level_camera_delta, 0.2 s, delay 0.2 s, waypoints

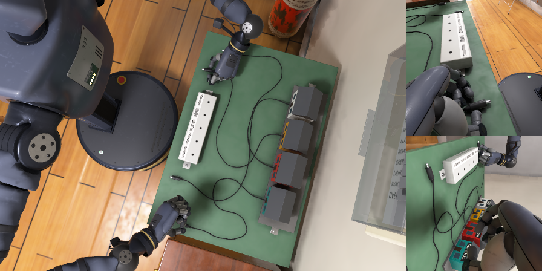R -43 928 -100, 74 67 -9, 12 0 99, 11, tips 17 28 107, 17 66 108, 6 43 75, -10 40 66, -21 39 59. L 20 1062 377, -50 86 8, 16 -1 99, 12, tips 17 -28 106, 17 -66 108, 6 -43 74, -10 -40 66, -21 -39 60. Base. Camera 1062, 0 99 14, 100 0 0

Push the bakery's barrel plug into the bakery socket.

R501500501501500501499t500500500i499500500m500500500r500500500l500500500 L500503499500501500499t500498500i500502500m500499500r499500500l500500500 B500500500
